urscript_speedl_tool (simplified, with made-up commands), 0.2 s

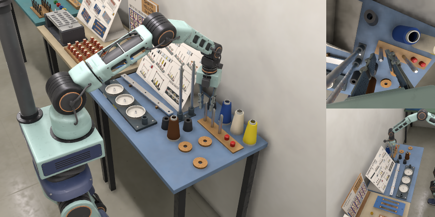R 192 1054 1375, 0 100 0, 92 0 -38, 32. Base. Camera 1151, 0 62 79, 100 0 0

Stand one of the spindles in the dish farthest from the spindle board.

speedl(in_tool([0.000, 0.001, 0.011, -0.01, 0.00, 0.00]), a=5)
rq_move(196)
set_base([0.000, 0.000, 0.00])
